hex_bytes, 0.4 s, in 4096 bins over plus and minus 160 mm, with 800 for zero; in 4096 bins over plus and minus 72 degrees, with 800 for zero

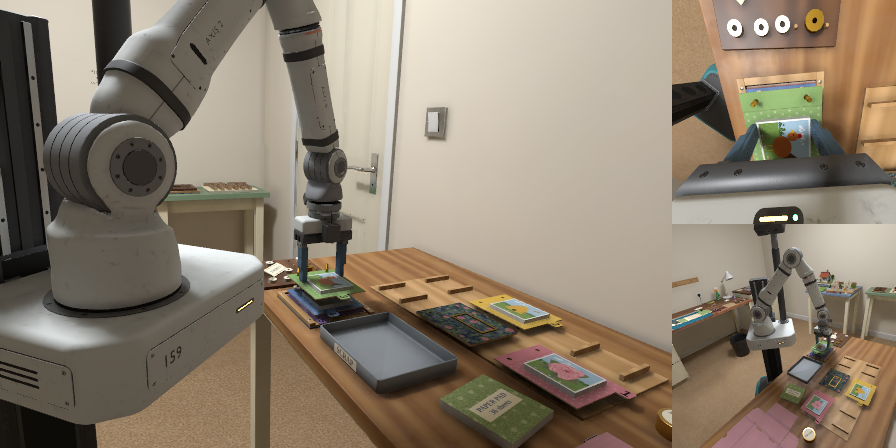R -17 296 856, 0 100 1, 88 -1 48, 73. Base. Camera 363, 1 22 98, 100 -4 0

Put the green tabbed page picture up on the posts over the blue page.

7FC80087280080080068C800800800
